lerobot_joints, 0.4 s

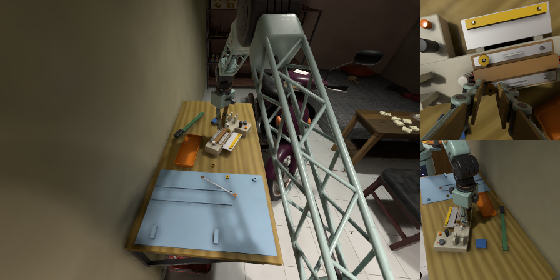R joints -13 53 78 0 49 148, 937 217 94, 0 0 -100, -71 70 0, 27. Torso joints 145. Camera 63 217 760, 73 6 -68, 9 -100 0
{"j1.pos": -13.4, "j2.pos": 53.2, "j3.pos": 77.8, "j4.pos": -0.1, "j5.pos": 49.0, "j6.pos": 147.9, "grip.pos": 15, "t1.pos": 144.6}

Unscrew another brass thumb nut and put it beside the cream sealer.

{"j1.pos": -13.4, "j2.pos": 53.2, "j3.pos": 77.8, "j4.pos": -0.1, "j5.pos": 49.0, "j6.pos": 154.9, "grip.pos": 0, "t1.pos": 144.6}
